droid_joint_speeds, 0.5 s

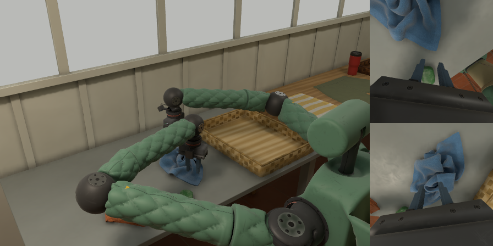R joints 97 15 -82 85 95 -99 -132, 808 104 134, 0 1 -100, 39 -92 -1, 34. L joints 108 48 -96 125 103 -89 15, 613 148 95, 0 0 -100, -87 -50 0, 32. Torso joints 443. Base. Camera -349 892 932, 72 -53 -46, -60 -80 -2

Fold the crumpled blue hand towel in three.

[0.00, 0.00, 0.00, 0.00, 0.00, 0.00, 0.01, 0.69, 0.00, 0.01, 0.00, 0.01, 0.00, 0.00, 0.00, 0.71, 0.000, 0.032, -0.068, -0.003]
